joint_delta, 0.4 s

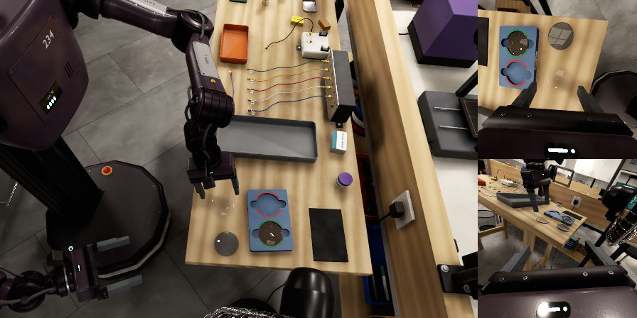R joints -6 96 -76 125 55 18 -148, 342 -271 75, 80 55 -24, 60 -72 36, 110. L joints 67 13 -72 88 -84 -34 -101, 505 -51 73, 28 -18 -94, -94 -27 -23, 82. Torso joints 700. Camera 569 -398 892, -4 49 -87, 98 21 8

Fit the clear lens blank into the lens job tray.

R500501500500500500500500 L534459439346548644427500
